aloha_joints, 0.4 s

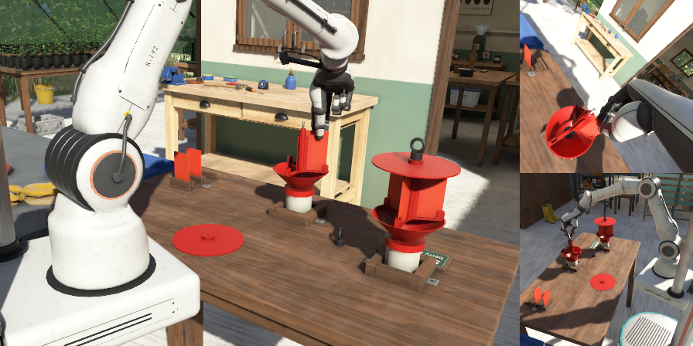R joints -5 23 89 28 46 -75, 726 171 1106, 6 5 -100, 72 69 8, 0, tips 21 56 176, 34 76 178, 9 76 177, -15 61 79, -31 59 72. Torso joints 577. Base. Camera -193 -709 1392, 60 74 -31, 78 -62 4
[-0.091, 0.402, 1.562, 0.483, 0.802, -1.314, 0.00, 0.021, 0.056, 0.176, 0.034, 0.076, 0.178, 0.009, 0.076, 0.177, -0.015, 0.061, 0.079, -0.031, 0.059, 0.072, 0.577, 0.000, 0.000, 0.000]

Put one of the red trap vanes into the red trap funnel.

[-0.090, 0.404, 1.558, 0.483, 0.813, -1.327, 0.03, 0.021, 0.053, 0.177, 0.034, 0.079, 0.178, 0.009, 0.080, 0.178, -0.014, 0.061, 0.080, -0.031, 0.059, 0.072, 0.577, 0.000, 0.000, 0.000]
